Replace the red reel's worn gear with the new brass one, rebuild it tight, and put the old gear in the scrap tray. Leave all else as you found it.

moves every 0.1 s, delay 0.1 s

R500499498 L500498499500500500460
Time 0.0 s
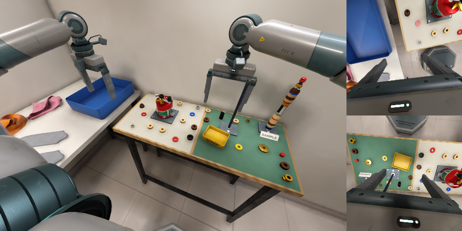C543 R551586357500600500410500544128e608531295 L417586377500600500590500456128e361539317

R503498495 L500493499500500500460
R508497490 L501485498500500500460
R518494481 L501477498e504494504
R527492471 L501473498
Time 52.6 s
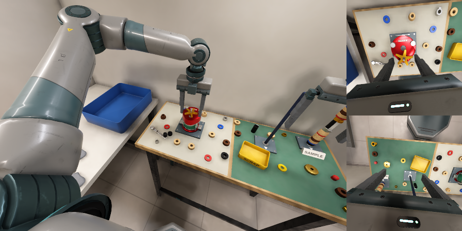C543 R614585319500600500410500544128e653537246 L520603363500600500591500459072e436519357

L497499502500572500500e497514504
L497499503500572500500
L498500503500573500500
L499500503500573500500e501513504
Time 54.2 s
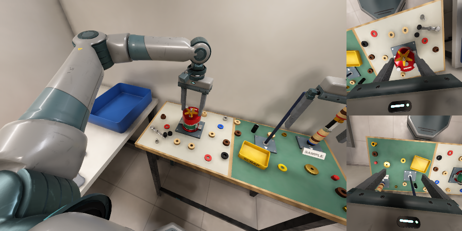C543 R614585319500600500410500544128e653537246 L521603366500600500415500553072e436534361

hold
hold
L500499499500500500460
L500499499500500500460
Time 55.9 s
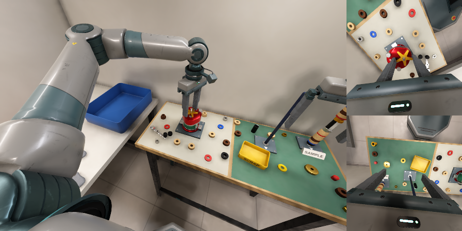C543 R614585319500600500410500544128e653537246 L519603365500600500436500423059e434529360

L499499496499427500500e504491498
L500499496499427500500e504488497
L501499496500427500500
L501499496500427500500
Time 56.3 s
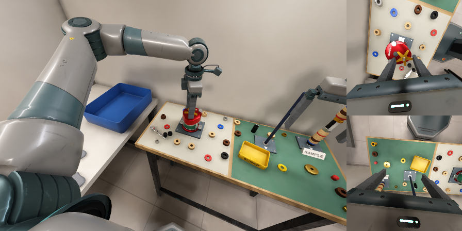C543 R614585319500600500410500544128e653537246 L519603364500600500515500401059e434526359

L502499497500427500500e505490498
L502499497500427499500
L503499498500428499500e507488497
L503499499500428499500
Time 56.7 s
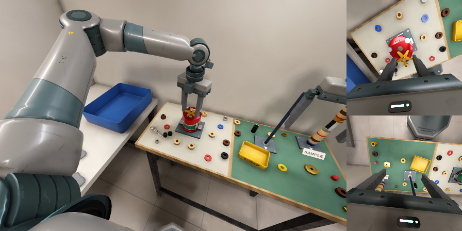C543 R614585319500600500410500544128e653537246 L519603363500600500584500446059e435522358

L503499499500428499500e508485495
L503499500500427499500
L503499501500427499500
L503499502500427499500e509486495
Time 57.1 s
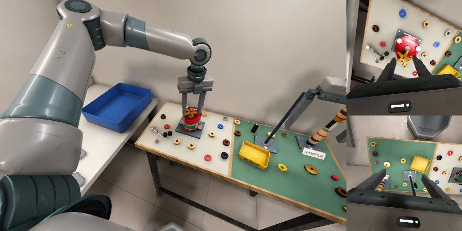C543 R614585319500600500410500544128e653537246 L520603363500600500597500526059e437516357

L502499502500427500500
L501499503501428500500
L501500502501444500500
L500500501501467500513e506492497
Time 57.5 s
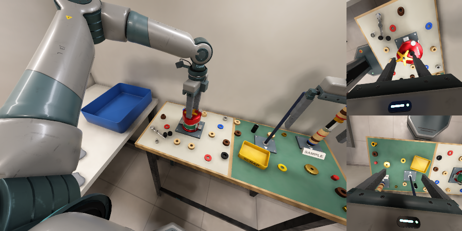C543 R614585319500600500410500544128e653537246 L521602364500600499545501589059e440511355

hold
L499499500
L499498498500517500500
L498499497500540500500
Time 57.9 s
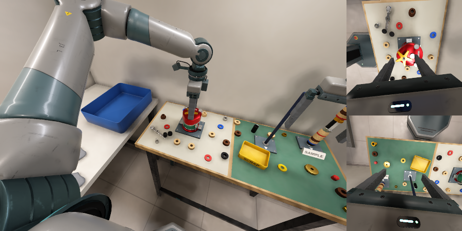C543 R614585319500600500410500544128e653537246 L521603364500600500528500596072e441509354

L497499497500560500500e495516507
L496500497500569500500
L496499498500572500500e495516506
L496499498500572500500e495517506
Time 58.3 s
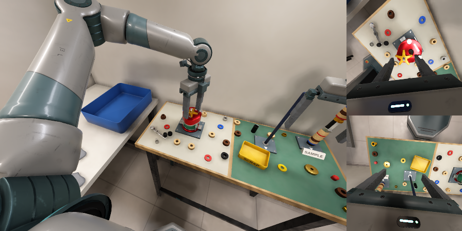C543 R614585319500600500410500544128e653537246 L521603363500600500581500559072e439513355

L496499498500573500500e495515505
L496499499500572500500e495515505
L496499500500573500500e495516505
L496500501500572500500e496516505
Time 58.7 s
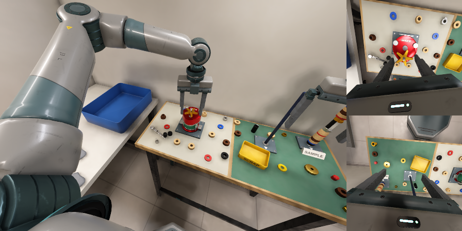C543 R614585319500600500410500544128e653537246 L520603363500600500598500479072e436518357

L496500501500573500500e497516505
L497500502500572500500e498516505
L498499502500573500500
L498499503500572500500e500514504
